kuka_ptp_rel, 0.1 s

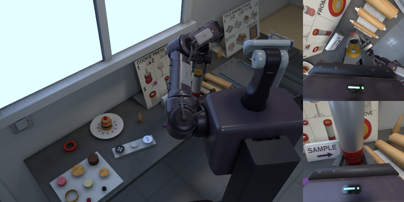R joints 48 28 -99 82 37 -23 -120, 613 9 42, 88 43 -21, 44 -90 0, 55. L joints 114 -6 -126 54 -73 41 -54, 600 11 225, 0 0 -100, -38 -93 -1, 47. Torso joints 780. Base. Camera -514 390 1136, 71 -8 -70, -11 -99 -1

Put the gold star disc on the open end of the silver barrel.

R: GRIP(43.0)
L: PTP_REL {A1 -0.15, A2 -0.30, A3 -0.19, A4 -0.63, A5 0.00, A6 0.47, A7 -0.28}
L: GRIP(41.1)
